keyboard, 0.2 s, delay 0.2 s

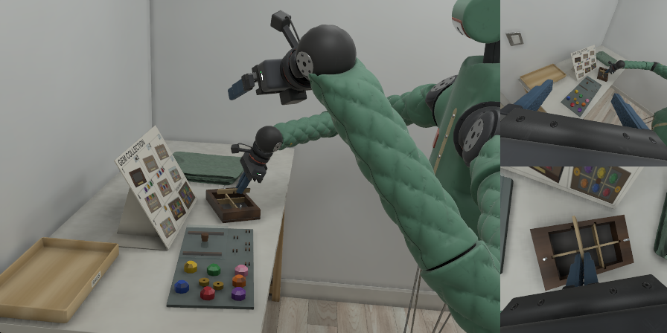R -13 675 1859, -43 89 17, -29 -31 90, 4. L 31 191 1048, -41 41 81, 89 -2 46, 110. Base. Camera 758, 1 30 95, 100 -3 0

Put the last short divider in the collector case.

R> d1 s1 x4
